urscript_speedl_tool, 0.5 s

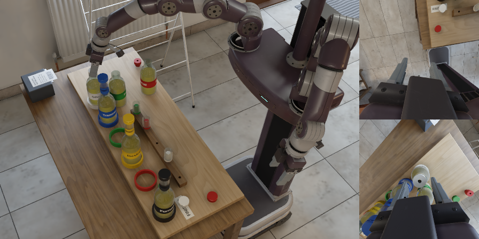R -311 1239 1293, -27 96 0, 2 0 100, 60. L 358 1142 734, -20 98 -3, -17 -1 98, 60. Base. Camera 1478, 3 77 64, 100 -4 0

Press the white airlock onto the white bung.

speedl(in_tool([-0.220, -0.025, -0.046, -0.29, 0.02, 0.26]), a=5) # right
rq_move(92) # right
speedl(in_tool([-0.001, -0.001, 0.000, 0.00, 0.00, 0.00]), a=5) # left
rq_move(92) # left
set_base([0.000, 0.000, 0.000])
